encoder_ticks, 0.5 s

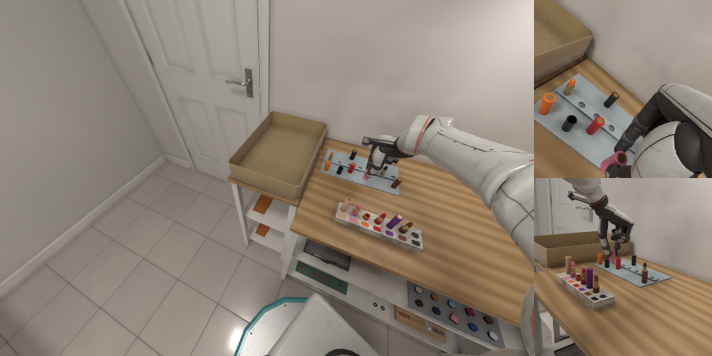R joints -25 9 103 -7 35 -11, 619 287 108, 2 1 -100, 90 44 3, 7, tips 22 45 177, 22 82 179, 9 64 90, -15 61 79, -32 59 72. Torso joints 347. Base. Camera -4 214 611, 46 47 -75, 72 -70 0
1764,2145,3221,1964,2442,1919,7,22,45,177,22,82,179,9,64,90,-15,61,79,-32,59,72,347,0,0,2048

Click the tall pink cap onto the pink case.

1736,1924,3410,1921,2487,1949,0,23,61,172,25,66,173,9,64,90,-15,61,79,-31,59,72,347,0,0,2048
